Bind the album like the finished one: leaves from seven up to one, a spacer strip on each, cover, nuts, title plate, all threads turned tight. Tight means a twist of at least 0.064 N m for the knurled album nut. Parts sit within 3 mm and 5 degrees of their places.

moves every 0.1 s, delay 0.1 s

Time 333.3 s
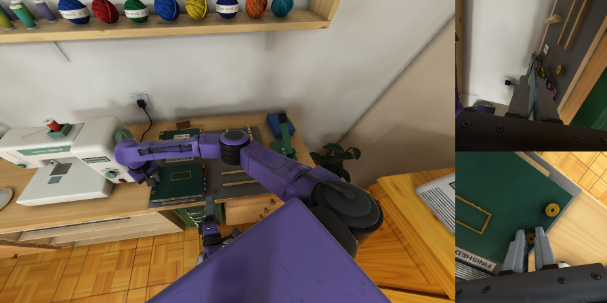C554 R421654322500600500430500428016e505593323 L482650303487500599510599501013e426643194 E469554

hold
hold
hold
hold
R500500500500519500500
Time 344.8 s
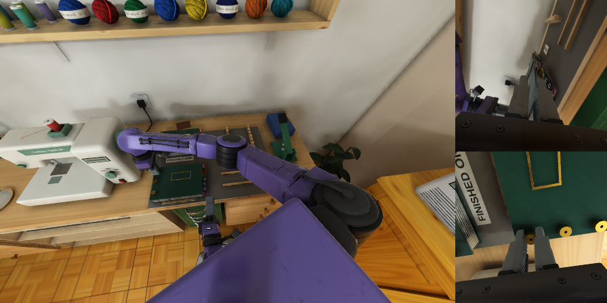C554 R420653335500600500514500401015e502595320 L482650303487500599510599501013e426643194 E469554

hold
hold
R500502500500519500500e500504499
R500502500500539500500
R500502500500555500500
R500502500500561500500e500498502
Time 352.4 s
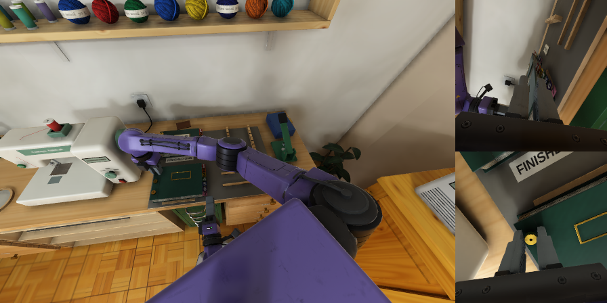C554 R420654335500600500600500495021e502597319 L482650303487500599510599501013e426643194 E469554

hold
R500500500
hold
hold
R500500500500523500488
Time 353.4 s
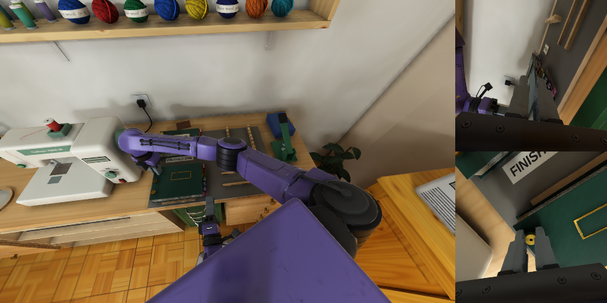C554 R420654334500600500594500465016e502597319 L482650303487500599510599501013e426643194 E469554

R500500500500576499500
R500500500500576500500e500499501
R501500500500576500500
R501500500500576500500e501499502
R501500500500576499500
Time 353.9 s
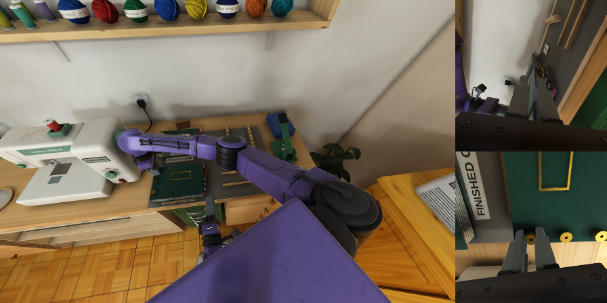C554 R420654335500600500517500401016e502595320 L482650303487500599510599501013e426643194 E469554

R501499500499576499500e500499500
R500499500500577500500
R500499500500577500500
R500499500500577500500e502496502
R500499499500576500500
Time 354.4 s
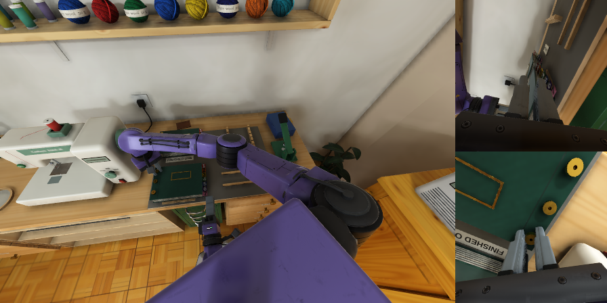C554 R420654335500600500417500445016e502593320 L482650303487500599510599501013e426643193 E469554

R500499499500576500500e501498501
R500499499500572500500
R500499499500553500500
R500499500500527500510
R500499500500490500505e501501500
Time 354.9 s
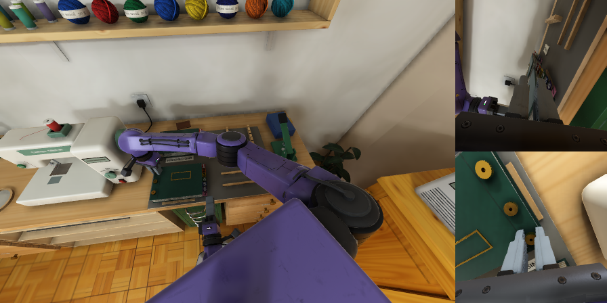C554 R420654334500600500404500529016e502593321 L482650303487500599510599501013e426643193 E469554

R500500500500459500500
R501501500500438500500e500505499
R501500500500429500500e500506498
R500500500500425500500
R500500500500424500500e499505497
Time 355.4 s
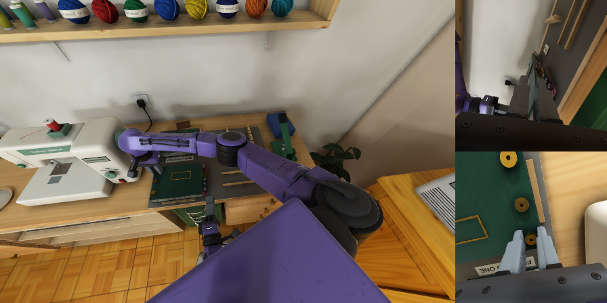C554 R420654334500600500401500483021e503593321 L482650303487500599510599501013e426643193 E469554

R500500500500424500500
R500500500500424500500e500505498
R500500500500424500500
R500500500500424500500e499505497
R500500500500424500500
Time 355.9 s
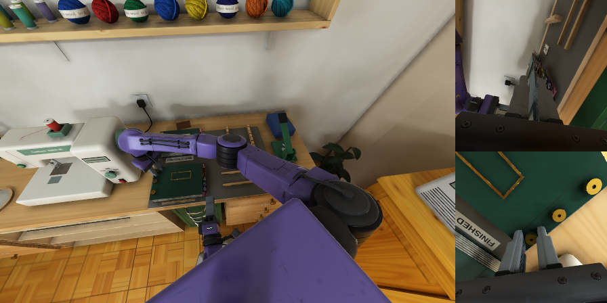C554 R420654335500600500465500406021e502595320 L482650303487500599510599501013e426643193 E469554

R500500500500424500500e499504497
R500500500500424500500
R500500500500424501500e500504499
R500500500500424501500
R500500500500423501500e501504499
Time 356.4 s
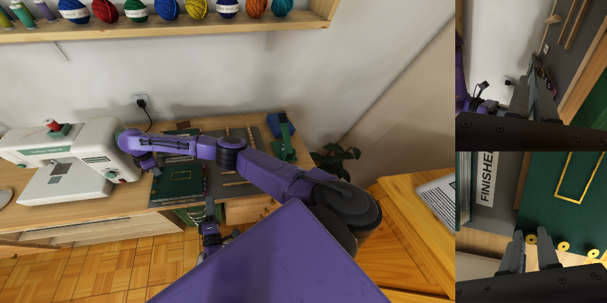C554 R420654335500600500571500430021e502596319 L482650303487500599510599501013e426643194 E469554

R500499500500423500500
R500500500500427500500e500503498
R500500500500447500500
R500500500500474500488
R500500500500511500500
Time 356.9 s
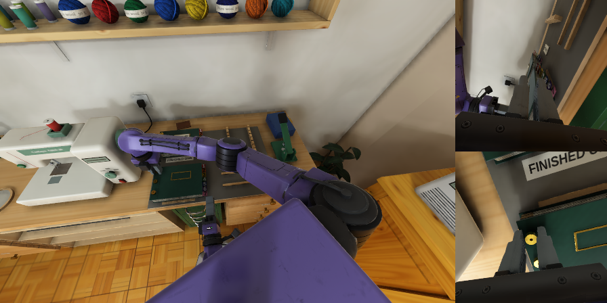C554 R420654335500600500599500511021e502597319 L482650303487500599510599501013e426643194 E469554

R500500500500542500500e501499501
R500500500500562500500
R500500500500572500500e501500501
R500500500500575500500
R500500500500576499500e500499499
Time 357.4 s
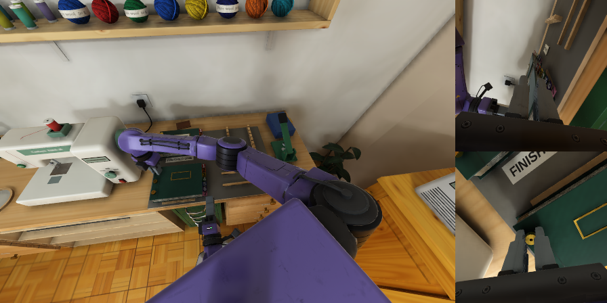C554 R420654335500600500593500464015e502596319 L482650303487500599510599501013e426643194 E469554

R500500500500576499500
R500500500500576499500e500498500
R500500500500576500500
R500500500500576500500e501499501
R500500500500576500500
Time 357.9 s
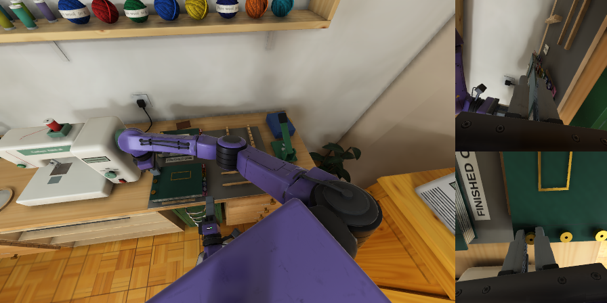C554 R420654335500600500516500401015e502595320 L482650303487500599510599501013e426643194 E469554

R500500500500576499500e500497500
R500500500500576500500
R500500500499577500500e500497502
R500499500500577500500
R500499500500577500500e500498501
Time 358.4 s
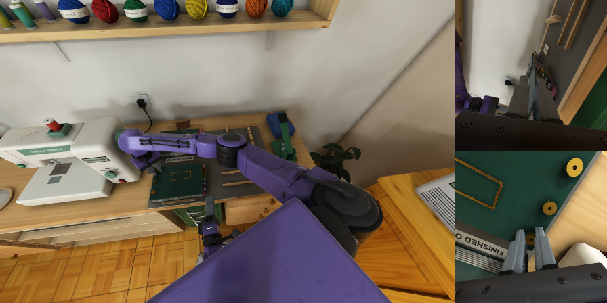C554 R420654335500600500423500437015e502594320 L482650303487500599510599501013e426643194 E469554

R500499500500576500500
R500499500500572500500e500498501
R500499500500553500500
R500499500500527500510
R500499500500490500506
